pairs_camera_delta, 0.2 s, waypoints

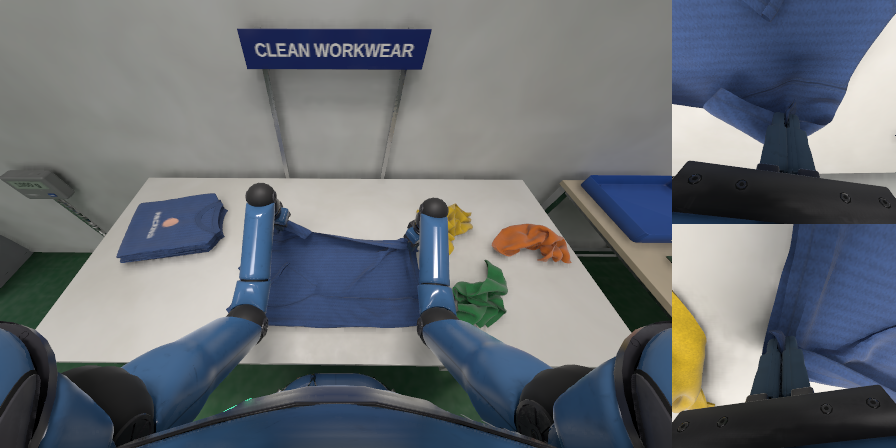R 283 83 873, 0 55 84, -87 41 -27, 6. L -198 8 837, 0 36 93, -98 -20 8, 4. Base. Head 0 52. Camera 1621, 0 -62 -79

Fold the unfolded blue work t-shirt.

R: position x=-2 y=+12 z=-7 rotation rx=+1.5 ry=+0.0 rz=+0.0 grip=+1 | L: position x=+1 y=+45 z=-26 rotation rx=-3.0 ry=-0.2 rz=-0.1 grip=-4 | base forward=+1 left=+0 turn_left=+0.0
